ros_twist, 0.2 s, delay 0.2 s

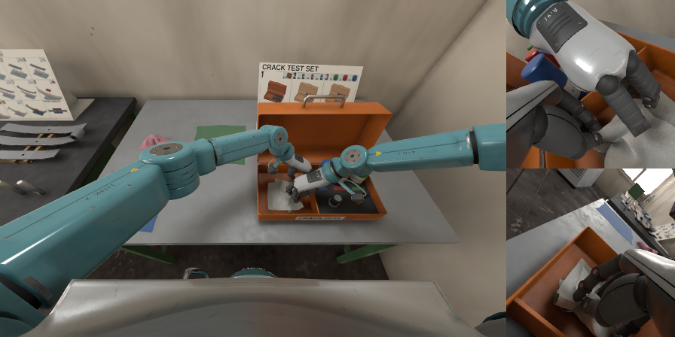R 390 -156 860, 0 9 -100, 0 100 9, 0, tips 15 49 121, 29 52 124, 4 58 125. L 455 -156 860, -8 2 -100, 0 100 2, 0, tips 15 -46 122, 21 -55 125, 4 -54 125. Base. Head 0 54. Camera 126 0 1398, 58 0 -81, 0 -100 0

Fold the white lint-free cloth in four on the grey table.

right_twist: {linear: {x: 0.003, y: 0.025, z: 0.034}, angular: {x: -0.02, y: 0.00, z: 0.00}}
right_gripper: {position: 0.000}
right_thumb: {thumb_x: 0.000, thumb_y: 0.000, thumb_z: 0.000}
right_index: {index_x: 0.000, index_y: 0.000, index_z: 0.000}
right_middle: {middle_x: 0.000, middle_y: 0.000, middle_z: 0.000}
left_twist: {linear: {x: 0.001, y: 0.025, z: 0.036}, angular: {x: -0.02, y: 0.00, z: 0.00}}
left_gripper: {position: 0.000}
left_thumb: {thumb_x: 0.000, thumb_y: 0.000, thumb_z: 0.000}
left_index: {index_x: 0.000, index_y: 0.000, index_z: 0.000}
left_middle: {middle_x: 0.000, middle_y: 0.000, middle_z: 0.000}
cmd_vel: {linear: {x: 0.000, y: 0.000}, angular: {z: 0.00}}
head: {pan: 0.00, tilt: 0.00}
